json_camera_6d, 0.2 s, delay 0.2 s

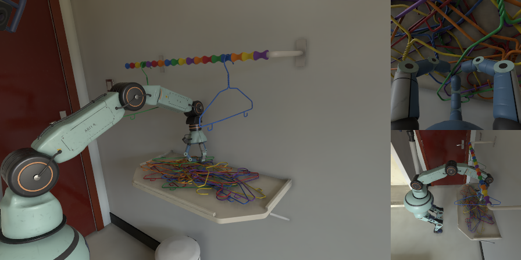R 18 151 1130, 11 99 5, -43 0 90, 22, tips 0 -19 133, 17 9 132, -16 10 133. Base. Camera 490, -7 -96 -27
{"arm": {"position": [0.018, 0.151, 1.130], "rotation": [-0.896, 0.121, -0.427, -0.430, 0.003, 0.903], "gripper": 0.022, "thumb": [0.000, -0.019, 0.133], "index": [0.017, 0.009, 0.132], "middle": [-0.016, 0.010, 0.133]}, "base": [0.000, 0.000, 0.000]}

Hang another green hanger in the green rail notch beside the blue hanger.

{"arm": {"position": [0.018, 0.151, 1.129], "rotation": [-0.897, 0.123, -0.425, -0.428, 0.003, 0.904], "gripper": 0.012, "thumb": [0.000, -0.014, 0.133], "index": [0.013, 0.007, 0.132], "middle": [-0.012, 0.007, 0.133]}, "base": [0.000, 0.000, 0.000]}
